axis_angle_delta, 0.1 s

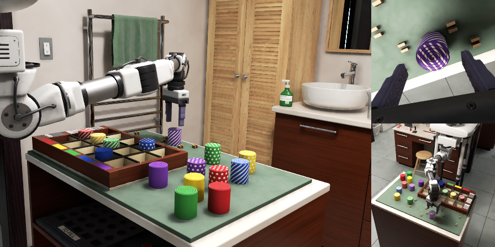R 907 180 106, 0 0 -100, 18 98 0, 76. Base. Camera -63 -834 405, 70 69 -22, 71 -71 3

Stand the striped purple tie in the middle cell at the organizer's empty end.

position: 0.0 0.0 -2.1; rotation: 0.29 -0.82 0.50 0.1
base: 0.0 0.0 0.0
